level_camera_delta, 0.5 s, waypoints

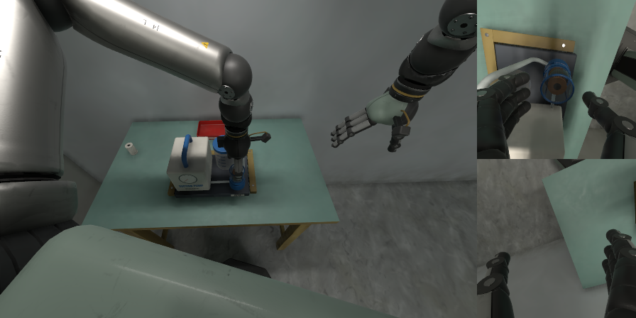R 349 359 330, 0 100 0, -97 0 25, 126, tips 0 -75 145, 23 74 147, 0 74 147, -23 74 147. L -5 472 331, 0 100 0, 8 -1 -100, 72, tips 0 46 145, 23 -44 147, 0 -44 147, -23 -44 147. Base. Camera 618, 0 80 60, 100 0 0

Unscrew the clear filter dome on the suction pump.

R499500499500500500500i500500500m500500500r500500500 L500532500500501500487t500495500i500509500m500509500r500509500 B499500500
